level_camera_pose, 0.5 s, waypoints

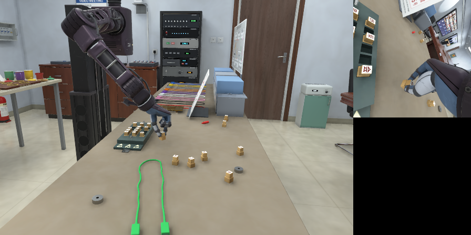R -48 309 849, 16 97 -19, 79 -1 62, 3, tips 12 27 105, 14 49 106, 6 37 59, -8 34 53, -18 33 48. Base. Camera 359, 0 28 96, 100 -1 0
R488577462516597481579499562003t500500500i500500500m500500500r500500500l500500500 B500500500

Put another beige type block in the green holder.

R475567480508597477597499526000t502508498i501492497m500500497r499501498l500501498
